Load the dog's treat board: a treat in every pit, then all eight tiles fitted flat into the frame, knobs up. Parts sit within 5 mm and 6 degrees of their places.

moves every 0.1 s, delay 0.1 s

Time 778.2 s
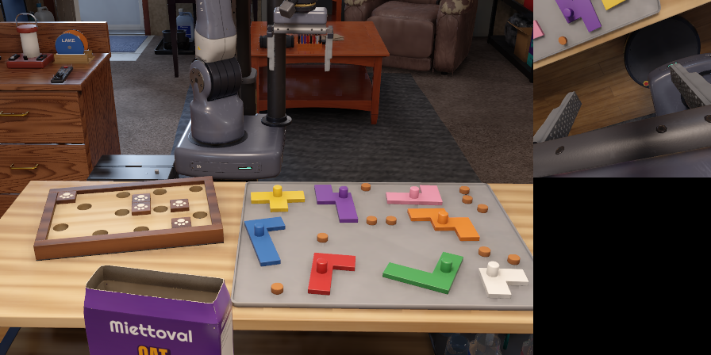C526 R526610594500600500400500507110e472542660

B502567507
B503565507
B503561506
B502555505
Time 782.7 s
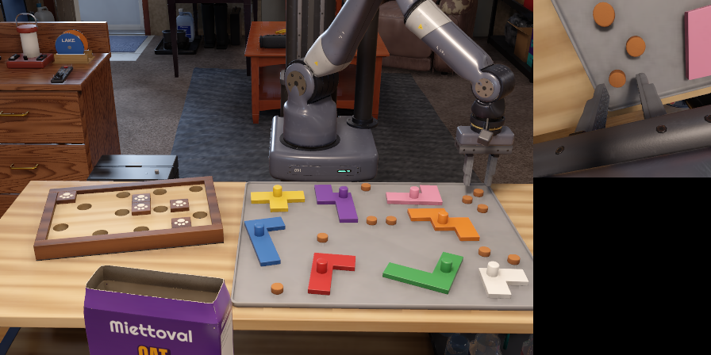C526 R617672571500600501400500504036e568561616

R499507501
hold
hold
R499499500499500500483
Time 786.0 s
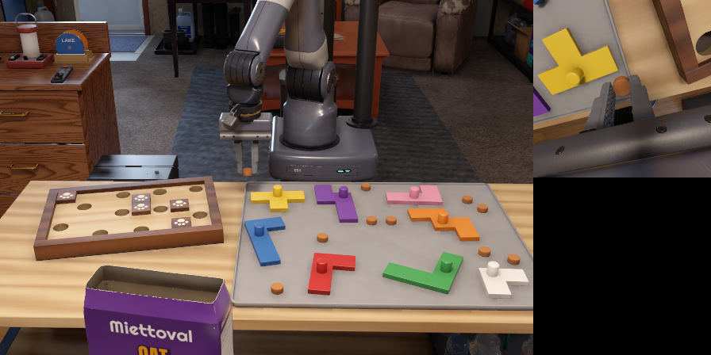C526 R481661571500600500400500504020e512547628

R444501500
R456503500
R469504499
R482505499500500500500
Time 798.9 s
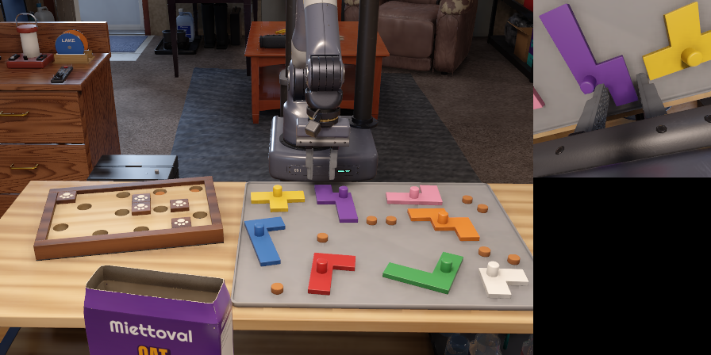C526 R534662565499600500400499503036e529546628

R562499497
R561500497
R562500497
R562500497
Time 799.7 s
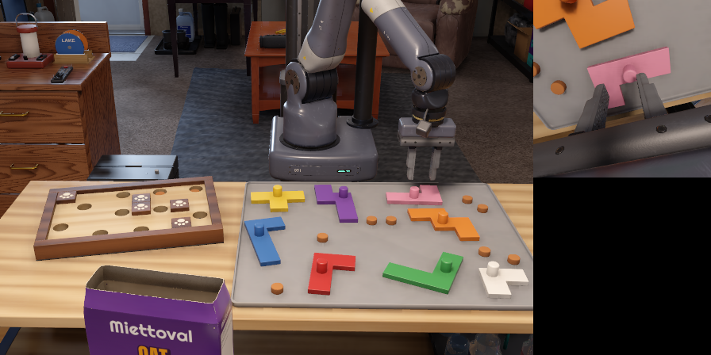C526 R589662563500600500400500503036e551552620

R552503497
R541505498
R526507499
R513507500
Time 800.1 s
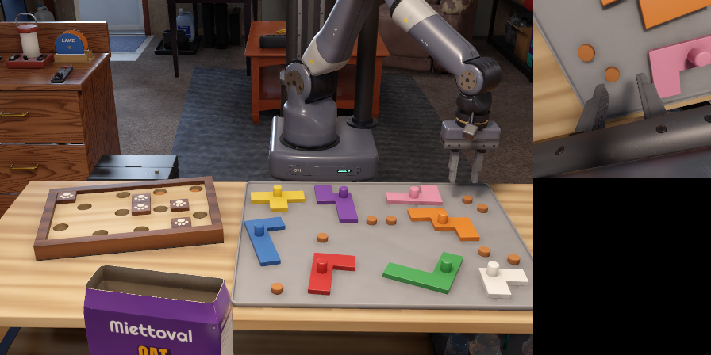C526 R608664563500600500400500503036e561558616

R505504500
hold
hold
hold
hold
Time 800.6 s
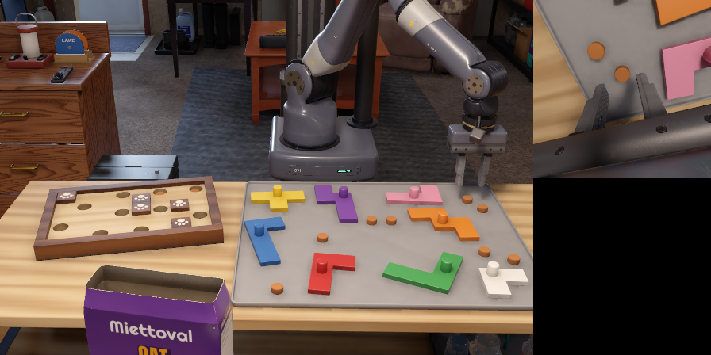C526 R609666562500600500400500503036e562558616

hold
R497499500
hold
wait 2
R499505501
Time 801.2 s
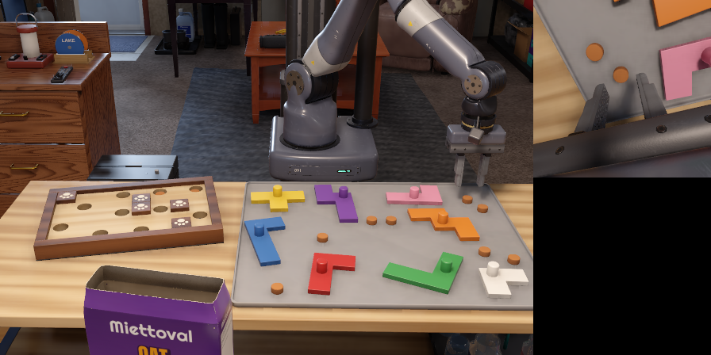C526 R609665562500600500400500503036e562558616

R500510501
R500516501
R500519501
R500516501
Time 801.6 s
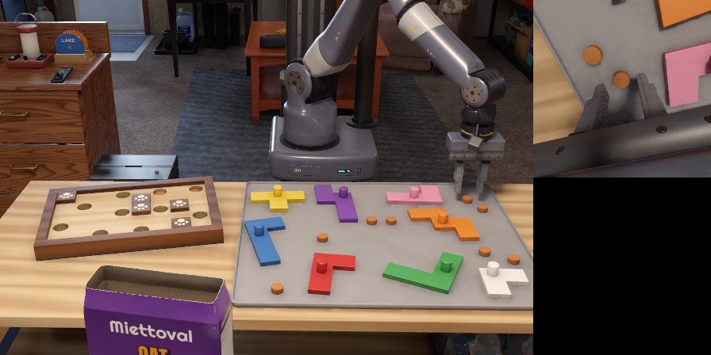C526 R609672563500600500400500503036e564561613

R500509501
R499504501
hold
hold
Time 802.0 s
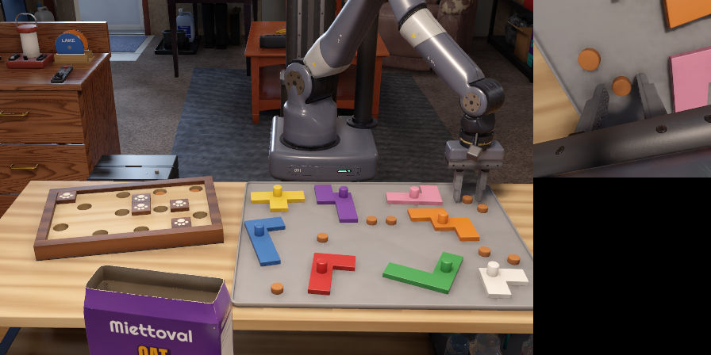C526 R609675563500600500400500503036e565562612

R499499500500500500482
hold
hold
hold
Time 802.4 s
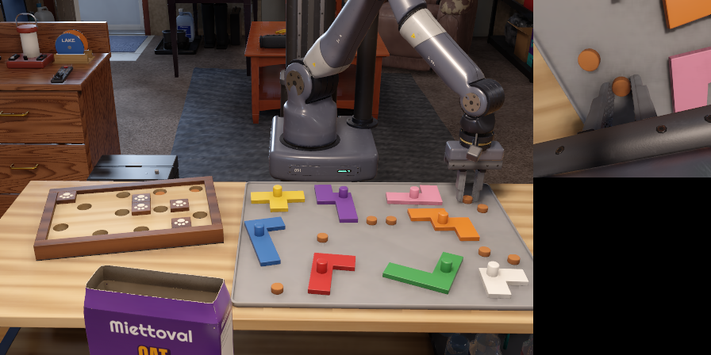C526 R609675563500600500400500503021e565562612

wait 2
R499491501
R497481501
R485470501
R470466501
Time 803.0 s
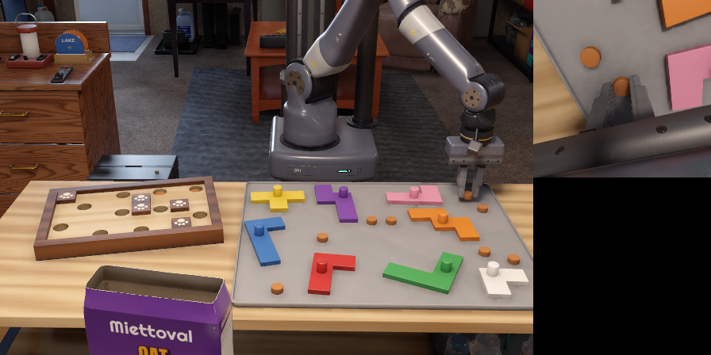C526 R608669563500600500400500503020e561558615

R453477502
R441491501
R435498501
R435500502
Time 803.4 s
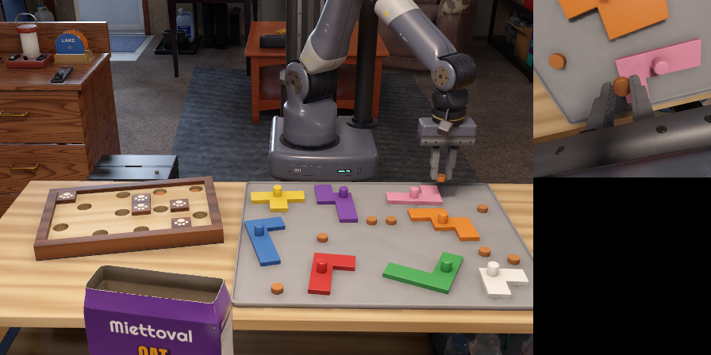C526 R586661563501600500400501503020e547551621

R434500502
R435500502
R435500501
R434500501
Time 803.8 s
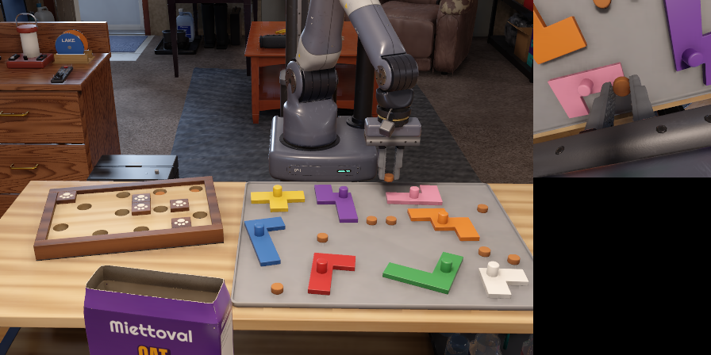C526 R558661563501600500400501503020e536547626

R435500501
R435500501
R434500501
R435500501
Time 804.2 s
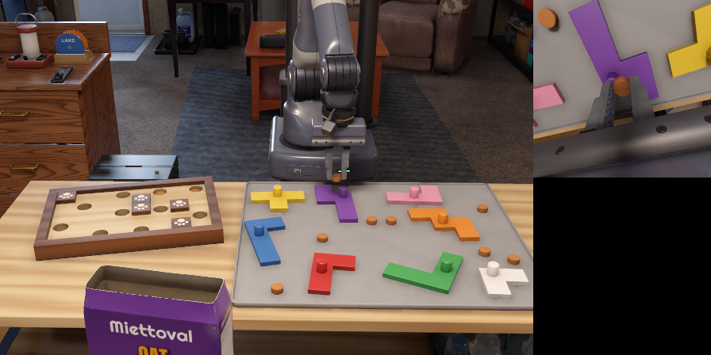C526 R529661564501600500400501503020e526546628

R435500501
R435499501
R434499500
R434500500
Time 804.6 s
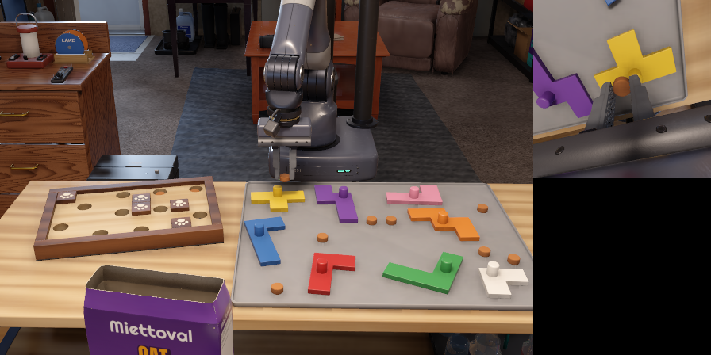C526 R501661564501600500400501503020e517547626

R434500500
R433500500
R435500500
R435500500
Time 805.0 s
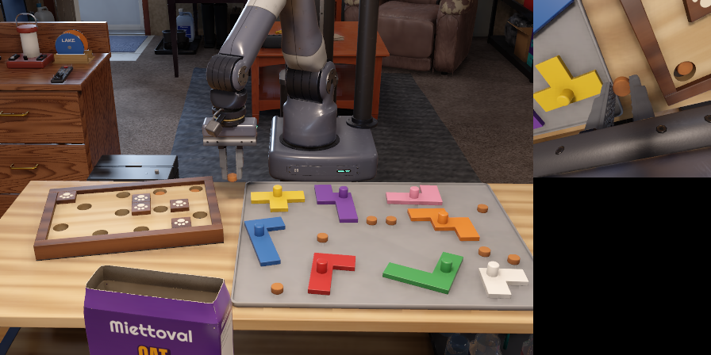C526 R472661564501600500400501503020e506551622

R434500500
R434500500
R435499500
R437500500
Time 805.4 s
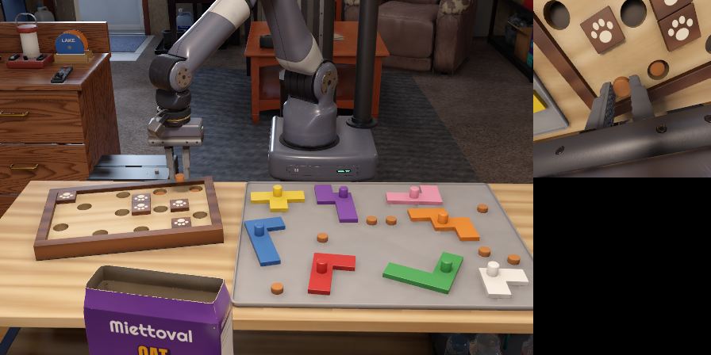C526 R444661565501600500400501503020e491558617

R445501501499500501500
R456503501
R471504500
R484505500
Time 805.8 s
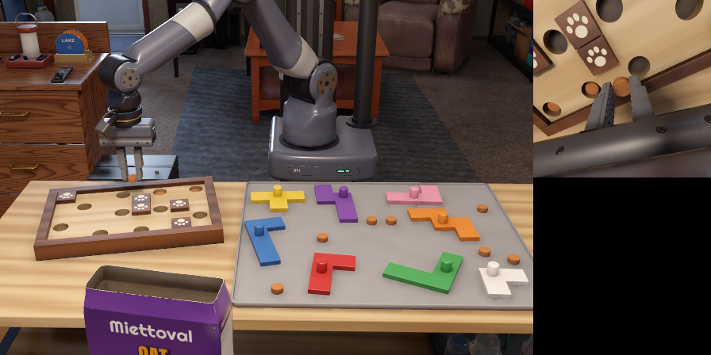C526 R421662565500600499400500503020e479566615

R493502500
R498500501
hold
hold
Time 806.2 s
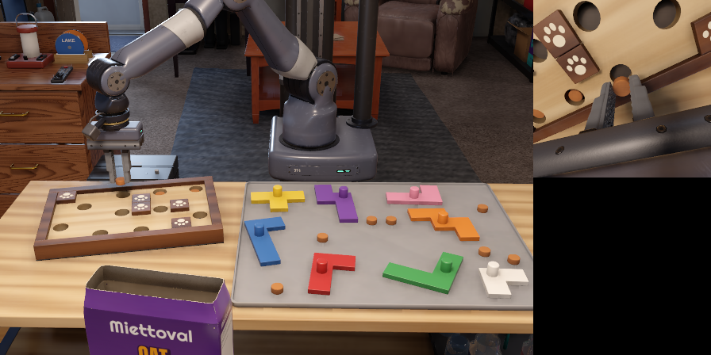C526 R418663565500600499400500503020e478568614

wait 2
R502499500
hold
R502500500
hold
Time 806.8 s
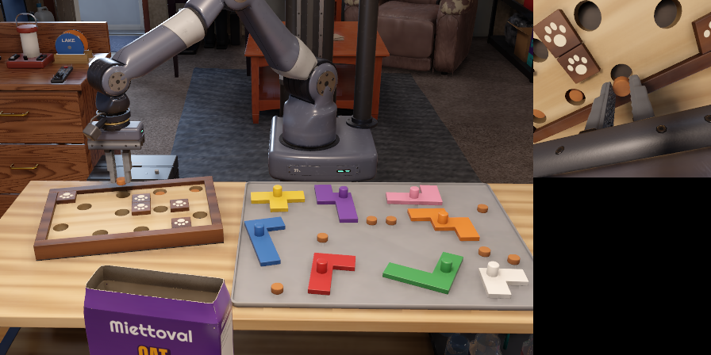C526 R419663565500600499400500503020e478567614

hold
hold
R500507500
R500514500
R500517500
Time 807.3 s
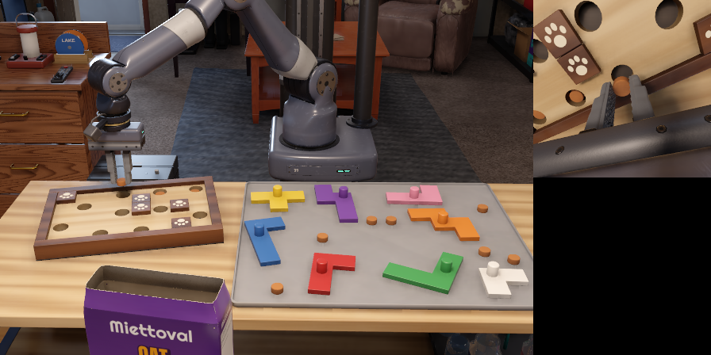C526 R419666564500600499400500503020e477569613

R501514501
R501508501
R500503501500500500506
hold
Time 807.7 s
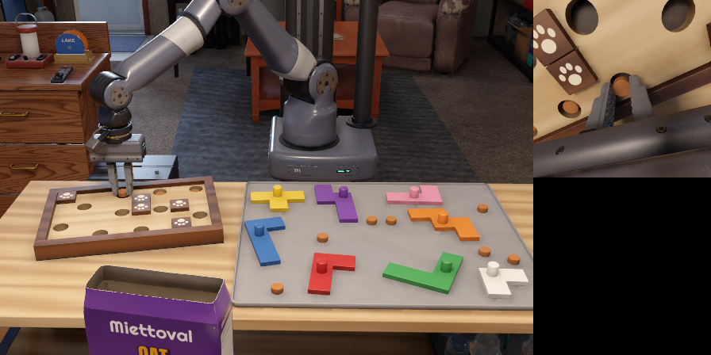C526 R419671565500600499400500503021e476570612

hold
R501499500
R501498500
R501492500
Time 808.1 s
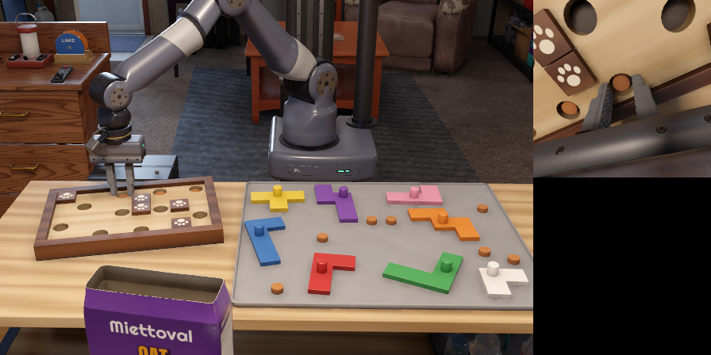C526 R419671564500600499400500503026e476570612

R504484501500500500510
R519479500
R537480498
R551488497
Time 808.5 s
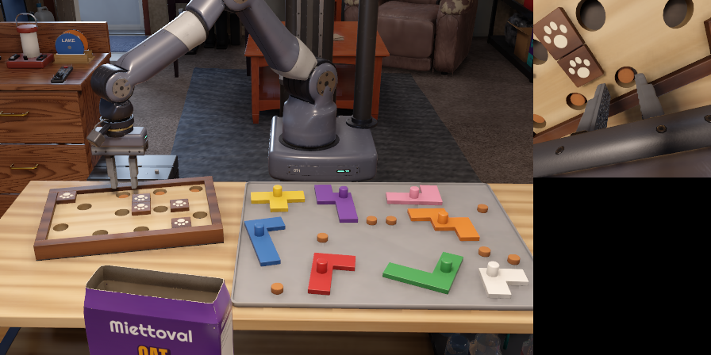C526 R424664564500600499400500503036e483564615

R559495497
R562499497
R562500497
R563500497
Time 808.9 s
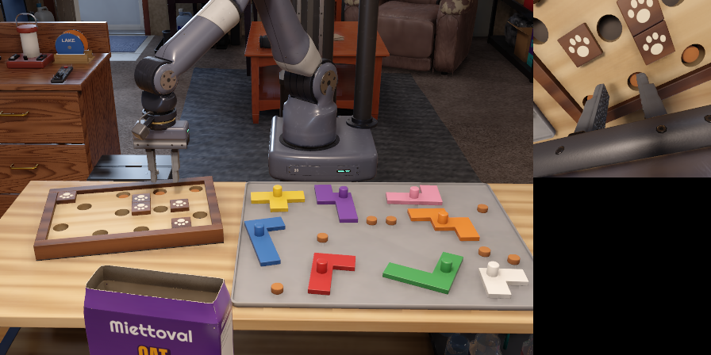C526 R450662563499600499400499503036e497555618

R562499497
R560500497
R561500496
R561500496
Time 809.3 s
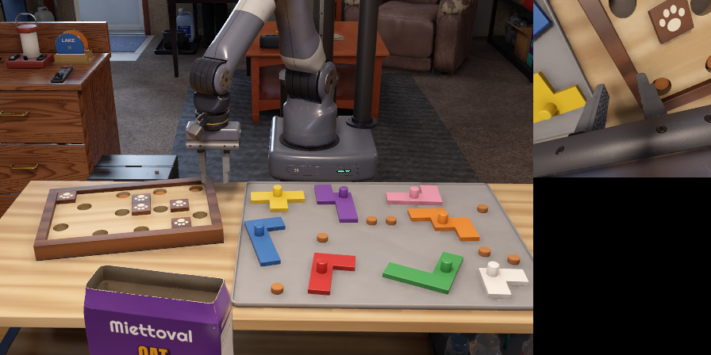C526 R477662561499600499400499503036e510550621

R561500497
R562499497
R560499496
R561500496
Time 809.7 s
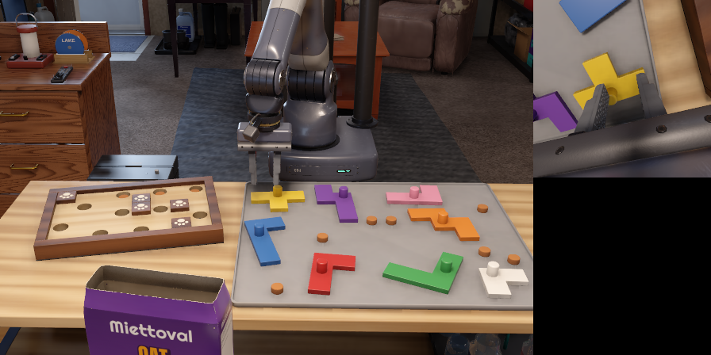C526 R504662559499600499400499503036e521548623

R560500496
R561499496
R560499496
R560500495501500499500
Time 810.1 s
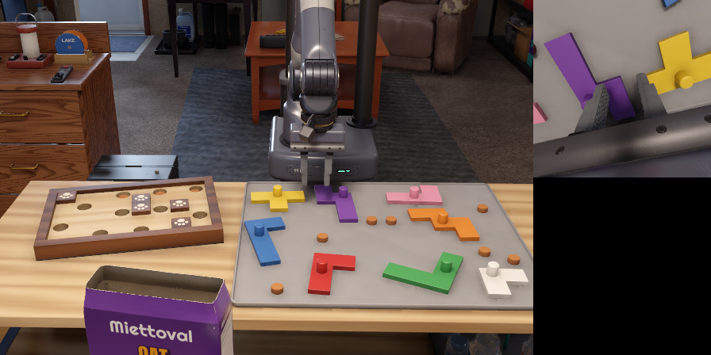C526 R531662558499600499400499503036e530548623

R562500495
R561500495
R561499495
R561499495
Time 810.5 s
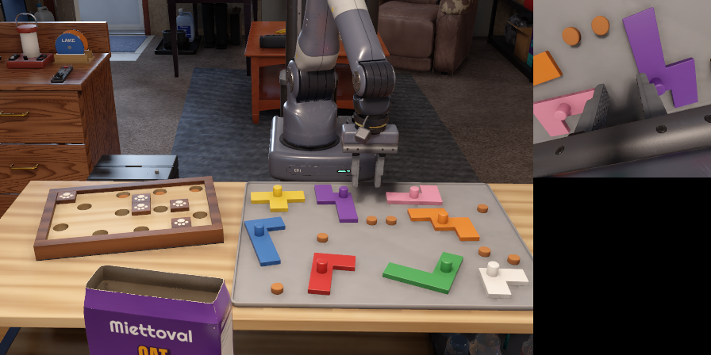C526 R558662556499600500400499503036e540550619

R562499495
R560499496
R560499496
R559500495
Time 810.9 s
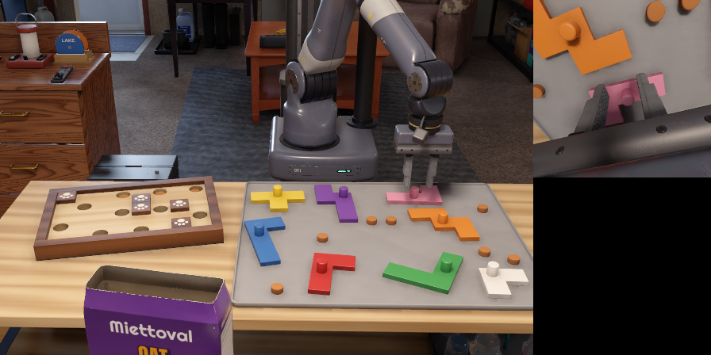C526 R586662554500600500400500503036e552555614

R557501496
R550503497
R539504498
R525506498
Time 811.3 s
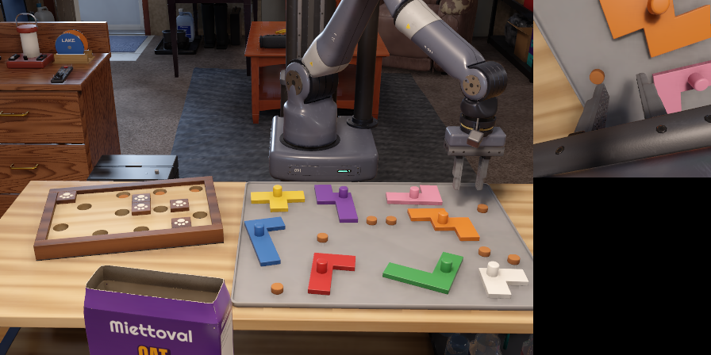C526 R609663553500600500400500503036e564563610

R513507499
R505504500
hold
hold
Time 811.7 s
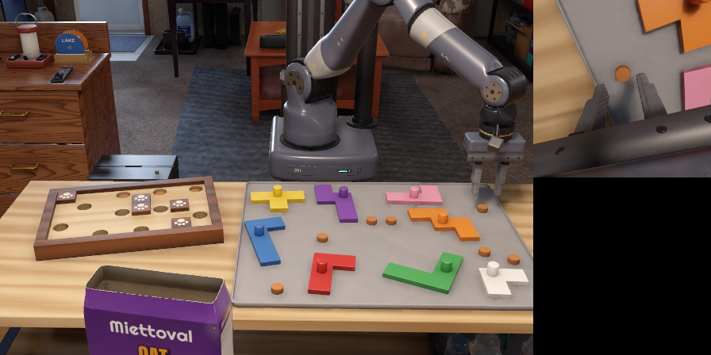C526 R615666552500600500400500503036e567565609

hold
hold
R498499500
R497499500
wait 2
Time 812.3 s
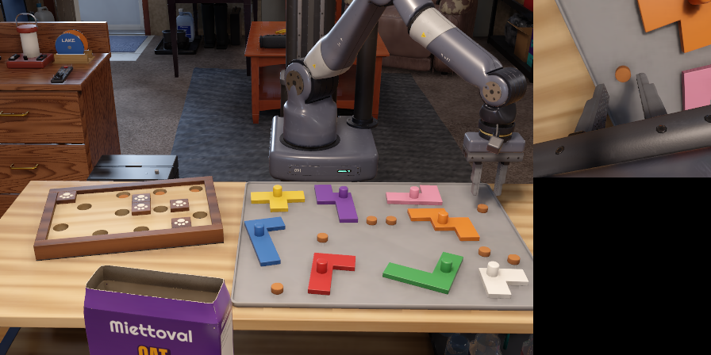C526 R614666552500600500400500503036e566564609

R499499501
hold
R499500501
R499504501
R499509501
R499516501
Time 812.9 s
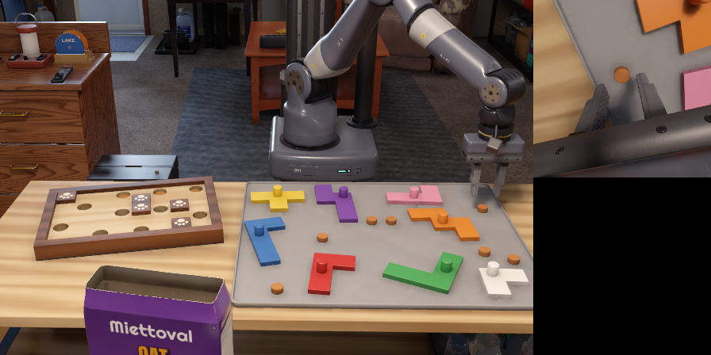C526 R614668552500600500400500503036e567565608

R499519501
R499515500
R499509500
R499503501
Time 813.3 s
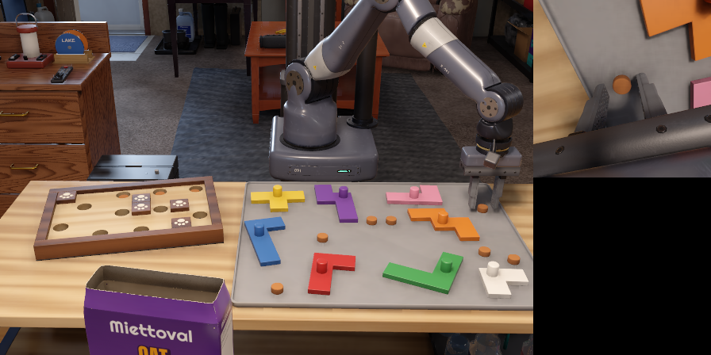C526 R614675552500600500400500503036e568568606

R499500501
hold
R499499500500500500482
hold
hold
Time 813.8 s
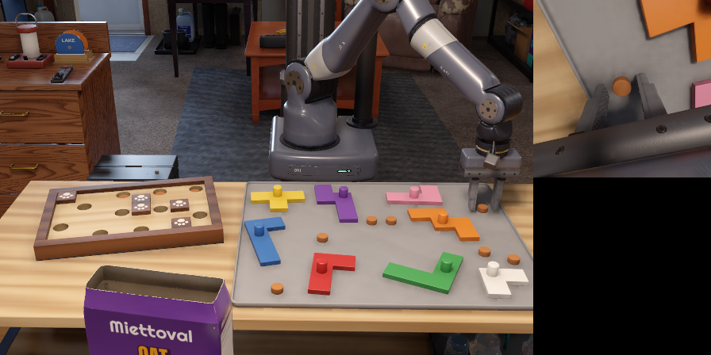C526 R614675552500600500400500503028e568568606

hold
hold
hold
R500491501
R497481501
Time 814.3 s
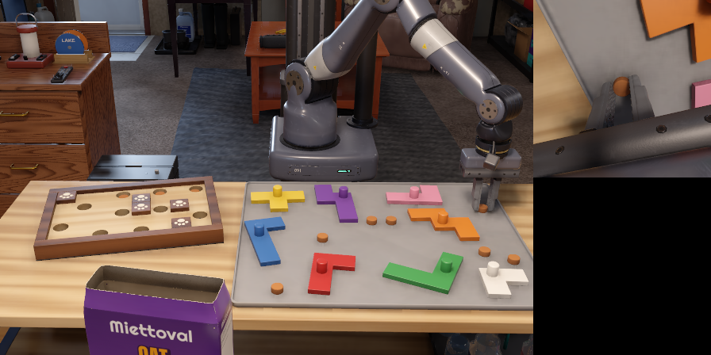C526 R614674552500600500400500503020e568567607

R485471501
R471467501500502500500
R454476500500507500500
R442491499500510500500
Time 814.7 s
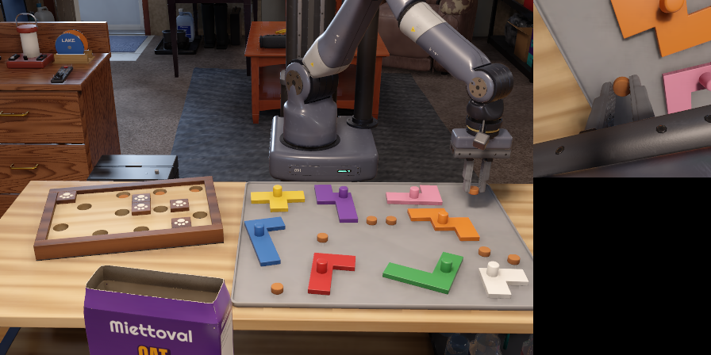C526 R602662552500600500400500508020e559559612

R437498499500511500500
R436499500500512500500
R436499500500512501500
R434499499500512501500
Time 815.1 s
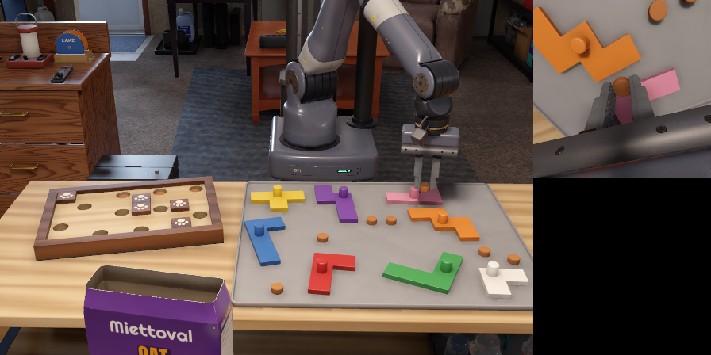C526 R575661552501600500403501525020e545553615

R435500499500512501500
R436500500500511500500
R435500499500512500500
R436499499500512501500
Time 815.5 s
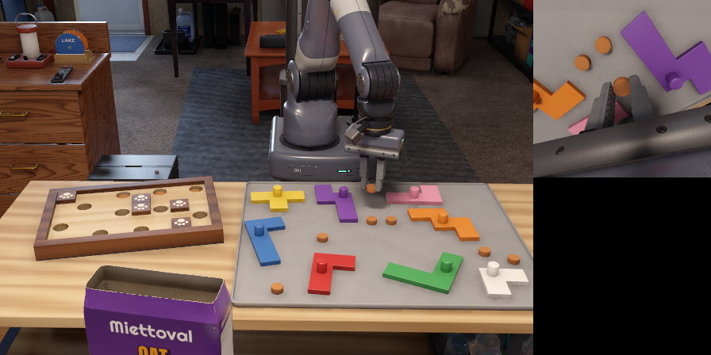C526 R546661551501600500409501542020e534550617

R437499499500511501500
R436500499500511501500
R435500499500512501500
R436499498500512501500
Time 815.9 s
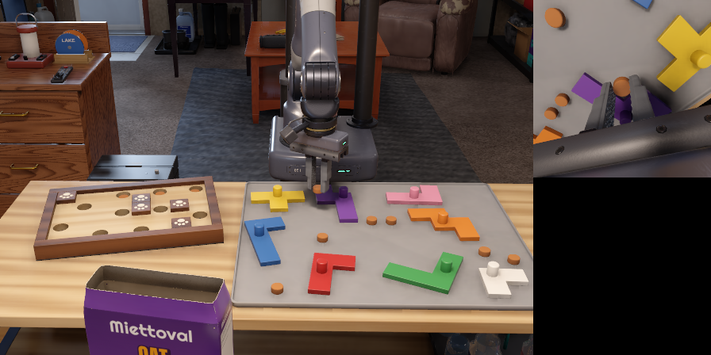C526 R519661550501600500418500557020e524550617

R435499498500512501500
R436500498499512501500
R436500498499512501500
R436499498500511501500
